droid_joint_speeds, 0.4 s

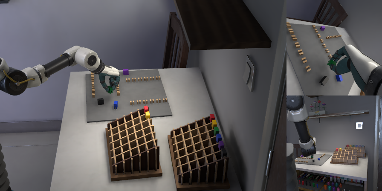R joints 23 12 73 8 -57 5, 580 -339 65, 5 -1 -100, 99 -13 5, 9, tips 15 34 124, 23 57 125, 6 58 125, -10 40 61, -21 40 55. Torso joints 442. Base. Camera -560 -1582 1067, 63 57 -53, 67 -74 -1

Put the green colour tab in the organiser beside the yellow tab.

[0.00, 0.01, 0.07, 0.01, -0.07, 0.01, 1.00, 0.000, 0.000, 0.000, 0.000, 0.000, 0.000, 0.000, 0.000, 0.000, 0.000, 0.002, -0.006, -0.001, 0.000, -0.006, 0.000, 0.000, 0.000, 0.000]
